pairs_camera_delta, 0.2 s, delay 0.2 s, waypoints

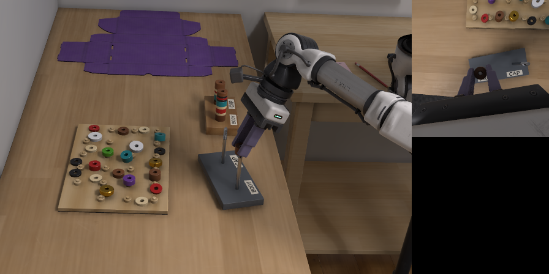R 72 19 1393, -46 82 36, -30 -52 80, 25. Base. Camera 866, 6 -85 -52

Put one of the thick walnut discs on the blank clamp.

position x=-2 y=+29 z=+19 rotation rx=+0.0 ry=+0.0 rz=+0.0 grip=-7 | base forward=+0 left=+0 turn_left=+0.0
